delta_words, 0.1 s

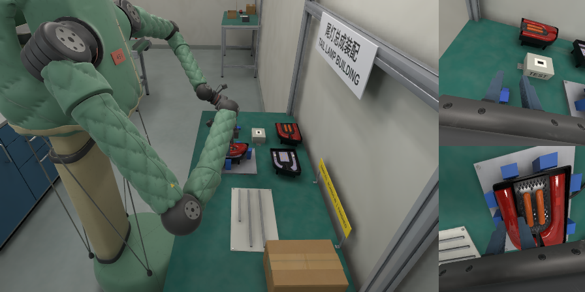R 39 721 965, 0 100 0, 4 0 100, 23. L 94 701 1302, 84 53 -4, -5 0 -100, 30. Base. Camera 1616, 0 58 81, 100 0 0

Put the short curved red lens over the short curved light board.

R right 1 down 3 close 23 L right 0 B500500500
